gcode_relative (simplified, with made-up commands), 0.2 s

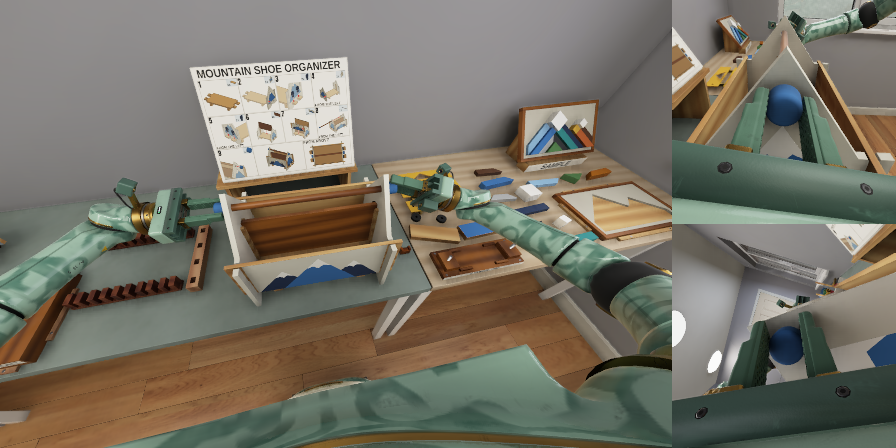R 506 -228 268, 33 92 21, 49 2 -87, 27. L 502 175 261, -1 -100 0, -98 1 -17, 28. Base. Camera 127 -15 628, 61 -12 -78, -19 -98 0

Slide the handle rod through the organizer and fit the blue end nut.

T1 G91 G1 X0.0 Y0.0 Z0.0 A0.0 B0.0 C0.0 S40.3
T2 G91 G1 X-0.8 Y-0.2 Z-0.1 A-0.2 B-0.4 C0.4 S40.0
